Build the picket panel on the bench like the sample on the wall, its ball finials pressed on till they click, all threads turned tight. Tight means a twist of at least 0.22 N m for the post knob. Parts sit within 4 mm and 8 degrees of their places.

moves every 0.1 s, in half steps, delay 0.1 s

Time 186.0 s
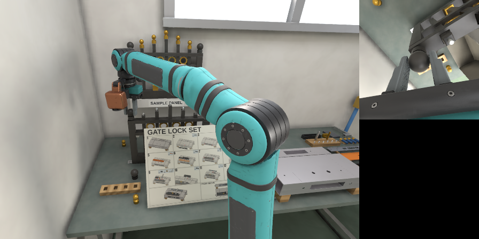C526 R447589436500600500595500470033

R501498498500644500500
R501498498500644500500
R501498498500644500500
R501498498500644500500
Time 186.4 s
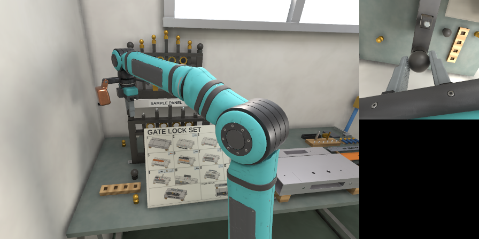C526 R447589436500600500544500410033

R501498498500644500500
R501498498502644501500
R501498498502644501500
R501498498502644501500
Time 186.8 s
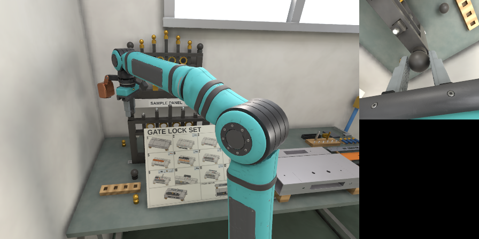C526 R447589436500600500465500406033

R501498498500644500500
R501498498500644500500
R501498498500644500500
R501498498501646498500
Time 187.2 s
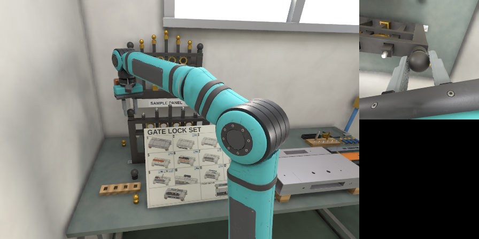C526 R447589436500600500408500461033

R501498498501646498500
R501498498501644498500
R501498498501644498500
R501498498500644500500
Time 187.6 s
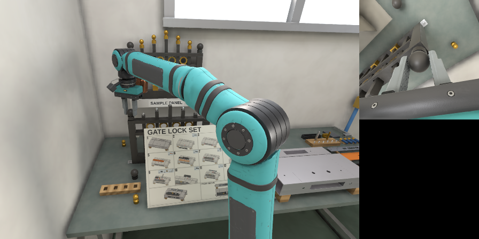C526 R447589436500600500408500540033

R501498498500644500500
R501498498500644500500
R501498498500644500500
R501498498500644500500
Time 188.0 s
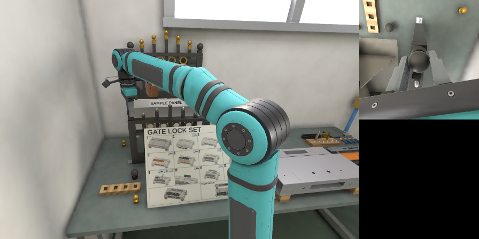C526 R447589436500600501466499594033

R501498498500644500500
R501498498500620500500
R501498498500578500500
hold
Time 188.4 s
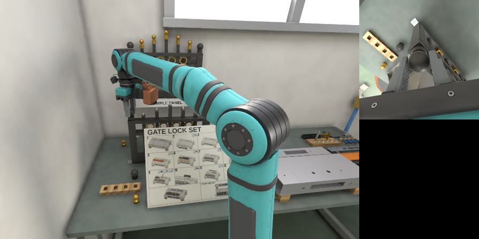C526 R447589436500600500543499591033

hold
hold
hold
R501498498500454500510
